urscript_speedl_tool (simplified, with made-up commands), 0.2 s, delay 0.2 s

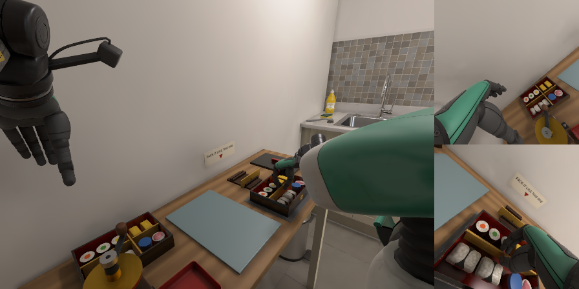R 236 438 700, -1 100 5, -71 -4 70, 10, tips 15 35 125, 24 59 126, 7 60 126, -10 41 61, -22 40 55. L -267 140 312, -1 100 1, 66 1 -75, 96, tips 15 12 123, 21 -106 124, 4 -106 125, -13 -107 122, -28 -104 102. Camera 488, -2 34 94, 100 5 0

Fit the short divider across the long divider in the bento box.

right: speedl(in_tool([-0.001, 0.003, -0.035, 0.00, 0.00, 0.00]), a=5)
right: rq_move(225)
right: set_thumb([0.000, 0.000, 0.000])
right: set_index([0.000, -0.006, 0.000])
right: set_middle([0.000, 0.000, 0.000])
right: set_ring([0.000, 0.001, 0.008])
right: set_little([-0.001, 0.000, 0.007])
left: speedl(in_tool([0.000, 0.000, 0.000, 0.00, 0.00, 0.00]), a=5)
left: rq_move(0)
left: set_thumb([0.000, 0.000, 0.000])
left: set_index([0.000, 0.000, 0.000])
left: set_middle([0.000, 0.000, 0.000])
left: set_ring([0.000, 0.000, 0.000])
left: set_little([0.000, 0.000, 0.000])
